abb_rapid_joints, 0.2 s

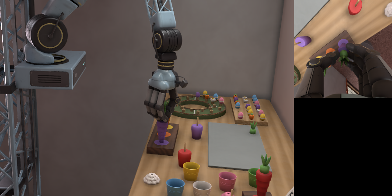R joints -25 34 -41 134 52 29 79, 508 -86 147, 0 1 -100, -75 -66 0, 21, tips 0 -21 176, 30 16 177, 0 24 179, -30 16 177. Torso joints 583. Base. Camera 416 -1494 636, 2 96 -29, 100 -1 3
MoveAbsJ [-24.5,34.4,-41.0,133.9,51.6,28.7,79.4], vmax, fine, tool0;
g_MoveTo 21.2;
Set_thumb [0.0,-21.0,175.9];
Set_index [30.3,16.5,177.4];
Set_middle [0.0,23.5,179.0];
Set_ring [-30.3,15.9,177.1];
Set_torso [582.6];
Set_base [0.0,0.0,0.0];

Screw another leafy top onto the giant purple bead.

MoveAbsJ [-29.7,37.4,-47.4,133.9,57.4,32.2,100.5], vmax, fine, tool0;
g_MoveTo 6.1;
Set_thumb [0.0,-17.9,174.8];
Set_index [30.3,17.5,177.4];
Set_middle [0.0,16.5,176.9];
Set_ring [-30.3,16.9,177.1];
